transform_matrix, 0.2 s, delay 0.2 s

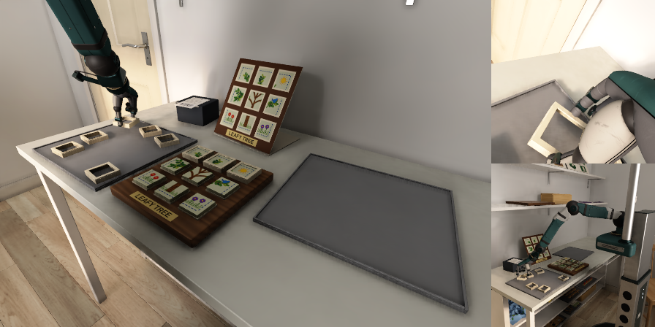R 532 484 47, -10 18 -98, 88 48 0, 35, tips 15 12 124, 15 80 125, 7 44 64. Camera 172 -353 351, 66 57 -50, 66 -75 2
matrix: -0.468 0.878 -0.097 0.532 0.860 0.478 0.177 0.484 0.201 0.000 -0.980 0.047; gripper: 0.035; thumb: 0.015 0.012 0.124; index: 0.015 0.080 0.125; middle: 0.007 0.044 0.064

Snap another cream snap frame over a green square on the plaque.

matrix: -0.395 0.917 -0.061 0.515 0.900 0.399 0.175 0.372 0.184 0.014 -0.983 0.090; gripper: 0.020; thumb: 0.016 0.033 0.121; index: 0.017 0.060 0.121; middle: 0.007 0.045 0.063
